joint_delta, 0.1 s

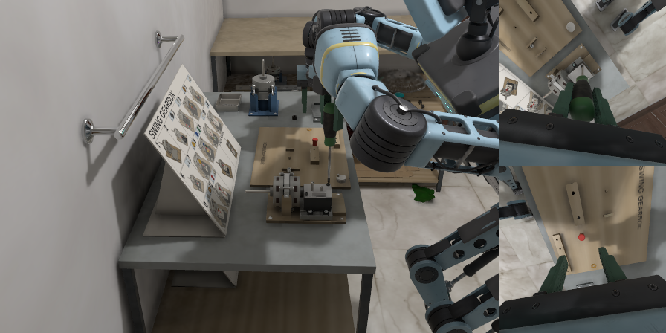R joints 131 59 -84 120 -82 98 -25, 448 -269 126, 1 0 -100, 100 -6 1, 53. L joints 138 18 -75 100 107 -106 -59, 446 37 230, -1 1 -100, -57 82 1, 31. Torso joints 289. Base. Camera 596 1053 721, 3 -86 -51, -100 -2 -3

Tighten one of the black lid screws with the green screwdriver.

R499500500500499499500500 L523503473499516520780469 B500500500
